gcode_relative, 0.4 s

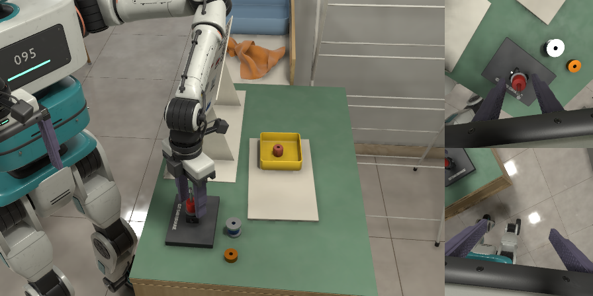R 337 -158 278, 0 0 -100, 0 -100 0, 128. L 469 129 68, 0 0 -100, 99 -16 0, 54. Base. Camera 1024 -371 892, -50 55 -66, 75 66 -2

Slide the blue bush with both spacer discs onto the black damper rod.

T2 G91 G1 X0.0 Y0.0 Z24.1
